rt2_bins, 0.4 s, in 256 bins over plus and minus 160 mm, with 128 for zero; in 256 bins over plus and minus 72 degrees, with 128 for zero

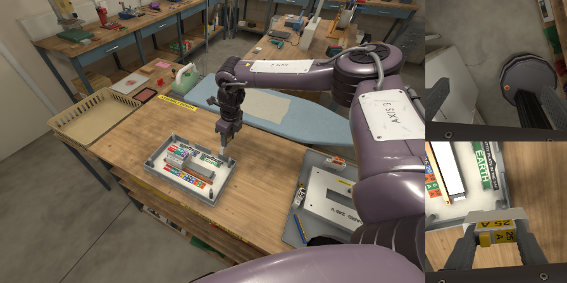R 558 -253 1054, -1 0 -100, 54 -84 0, 44. L 367 431 1220, 0 0 -100, 22 -98 0, 110. Base. Head -21 49. Camera 129 -27 1594, 61 -23 -75, -35 -94 0

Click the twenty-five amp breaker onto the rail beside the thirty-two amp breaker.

0 156 217 123 128 128 136 176 128 129 128 128 128 128 0 128 128 128 128 128
